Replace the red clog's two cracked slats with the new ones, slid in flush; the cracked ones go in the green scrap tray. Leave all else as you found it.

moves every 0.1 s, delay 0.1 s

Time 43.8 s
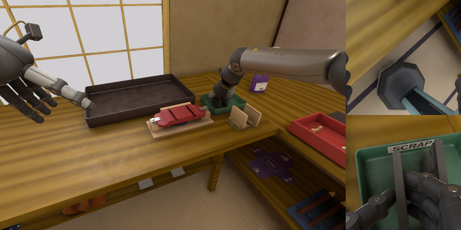C535 R556604431500580560598488516008t500483644i523509647m500509647r477509646e588527322 L445545321542589520587467464126t500576645i523426647m500426647r477426647e381497237

R500489497t500490500i500512499m500513499r500512500e500499500
R501483495t500488500i500515499m500515499r500514500e502496498
R502473492m500512500r500511500e502490495
R503465489t500495500i500507500e504485491
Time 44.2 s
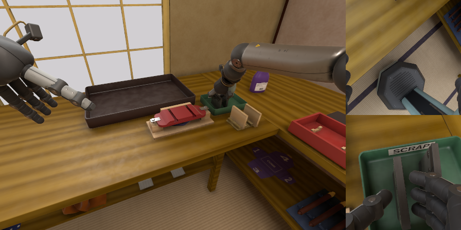C535 R556600430500580560598488516026t500475645i523519646m500519646r477519646e589526321 L445546321542589520587467464126t500576645i523426647m500426647r477426647e381497237

R506464482500499501500t500499500e512485487
R510469475500497502500t500501500e523488482
R518483467500494503500t500502500r500501500e538497475
R523496460500491504500e550509469
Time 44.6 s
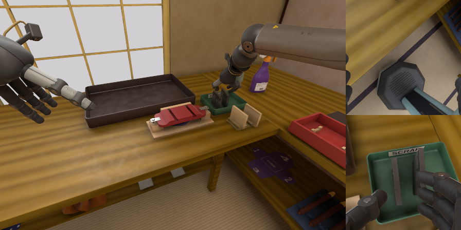C535 R559585423498579561598489518037t500471645i523525646m500525647r477525646e597519315 L445545321542589520587467464126t500576645i523426647m500426647r477426647e381497237

R525504458499490505500e551518467
R524505459499490505500e546522466
R522506460499491505500e540526467
R518507465499493504500
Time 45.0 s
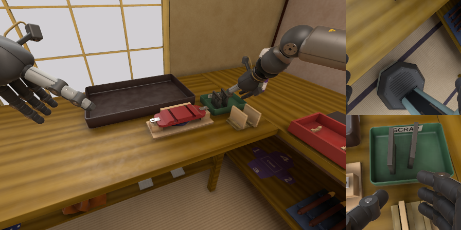C535 R568585406484579560595496531036t500472645i523525646m500526647r477526646e619526299 L445546321542589520587467464126t500576645i523426647m500426647r477426647e381498237

R514508474500495502500
R509507484500497501500
R504503492
hold
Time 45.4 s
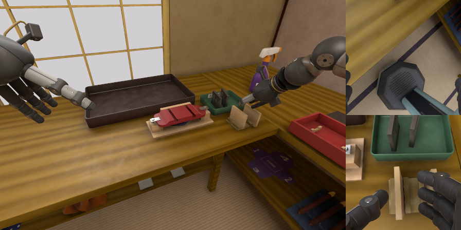C535 R575588395476578558592499539035t500472645i523525646m500526647r477526646e629536289 L445545321541589520587467464126t500576645i523426647m500426647r477426647e381497237

hold
hold
hold
hold
R498505497t500503500i500497500m500496500r500497500
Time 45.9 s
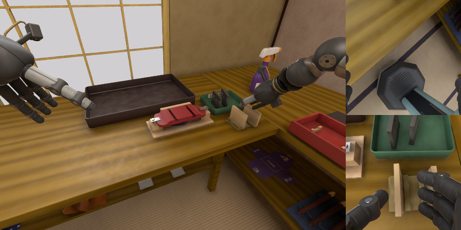C535 R575588394476578558592500539035t500472645i523525646m500526647r477526646e630536289 L445545321541589520587467464126t500576645i523426647m500426647r477426647e381497237

R496513496t500504500i500495500m500495500r500495500
R496520495500499501500t500504500m500495500
R496523496t500504500i500495500m500495500r500495500
R498524497t500504500i500495500m500495500r500495500
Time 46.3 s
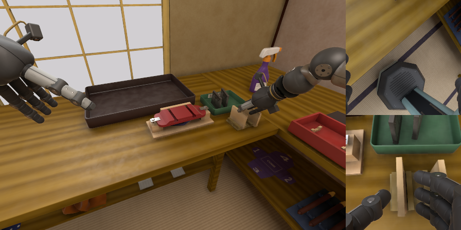C535 R574595393475578557592500540027t500476645i523521646m500521647r477521646e631538288 L445545321542589520587467464126t500576645i523426647m500426647r477426647e381497237

R499521498t500504500m500495500r500495500
R500518498t500504500i500495500m500495500r500495500
R500513498t500504500i500495500m500495500r500495500
R500507498t500504500i500495500m500495500r500495500
